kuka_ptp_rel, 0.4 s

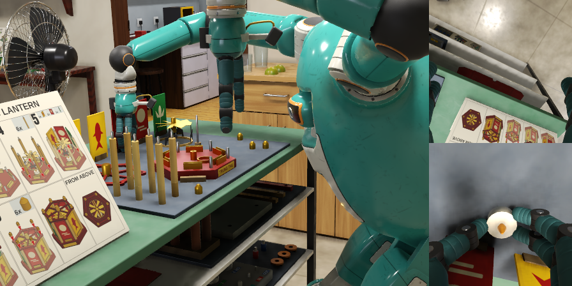R joints 113 71 -94 84 103 -74 -47, 583 -296 36, 0 1 -100, 15 99 1, 24, tips 0 -21 145, 12 20 147, -12 19 147. L joints 141 115 -84 129 -60 105 131, 327 354 254, 0 1 -100, 11 99 1, 126, tips 0 75 145, 12 -74 147, -12 -74 147. Torso joints 383. Base. Camera 355 1257 445, 0 -97 -26, -100 1 -4

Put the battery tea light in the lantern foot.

R: PTP_REL {A1 4.26, A2 4.45, A3 1.98, A4 10.10, A5 0.29, A6 -4.13, A7 7.96}
R: GRIP(9.1)
